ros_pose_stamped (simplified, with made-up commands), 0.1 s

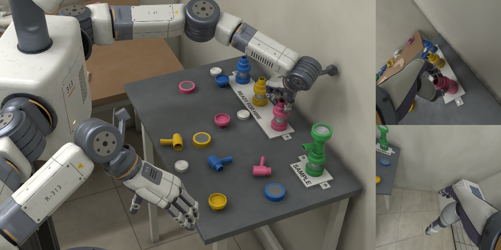R 400 -330 319, 0 0 -100, 100 0 0, 96, tips 15 -12 123, 21 106 124, 4 106 125, -13 107 122, -28 104 102. L 642 321 92, -4 0 -100, 48 -88 -2, 28, tips 15 -24 124, 24 -67 125, 6 -67 125, -10 -43 56, -22 -41 51. Base. Camera 561 -1046 1186, -11 74 -66, 99 14 -1
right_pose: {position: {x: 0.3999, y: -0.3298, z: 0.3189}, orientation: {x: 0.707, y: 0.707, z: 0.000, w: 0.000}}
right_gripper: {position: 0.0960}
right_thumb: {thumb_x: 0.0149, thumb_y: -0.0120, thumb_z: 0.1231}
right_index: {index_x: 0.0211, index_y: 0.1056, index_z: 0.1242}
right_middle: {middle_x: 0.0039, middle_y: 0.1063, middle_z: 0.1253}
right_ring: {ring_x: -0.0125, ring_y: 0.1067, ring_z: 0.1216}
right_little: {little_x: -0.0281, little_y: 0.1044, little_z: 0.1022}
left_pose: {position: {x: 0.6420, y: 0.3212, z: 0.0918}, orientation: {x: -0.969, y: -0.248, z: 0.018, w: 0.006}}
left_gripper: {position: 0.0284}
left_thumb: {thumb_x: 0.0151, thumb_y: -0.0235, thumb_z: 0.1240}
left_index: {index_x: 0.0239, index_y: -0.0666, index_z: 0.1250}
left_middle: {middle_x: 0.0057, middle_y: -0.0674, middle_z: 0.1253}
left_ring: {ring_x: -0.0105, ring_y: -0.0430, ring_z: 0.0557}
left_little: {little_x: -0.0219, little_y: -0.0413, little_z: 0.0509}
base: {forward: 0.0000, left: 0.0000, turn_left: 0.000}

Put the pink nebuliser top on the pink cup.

right_pose: {position: {x: 0.3998, y: -0.3299, z: 0.3188}, orientation: {x: 0.707, y: 0.707, z: 0.000, w: 0.000}}
left_pose: {position: {x: 0.6420, y: 0.3211, z: 0.0888}, orientation: {x: -0.969, y: -0.248, z: 0.018, w: 0.006}}
left_gripper: {position: 0.0138}
left_thumb: {thumb_x: 0.0161, thumb_y: -0.0390, thumb_z: 0.1204}
left_index: {index_x: 0.0228, index_y: -0.0591, index_z: 0.1231}
left_middle: {middle_x: 0.0054, middle_y: -0.0588, middle_z: 0.1220}
left_ring: {ring_x: -0.0107, ring_y: -0.0433, ring_z: 0.0555}
left_little: {little_x: -0.0215, little_y: -0.0412, little_z: 0.0509}
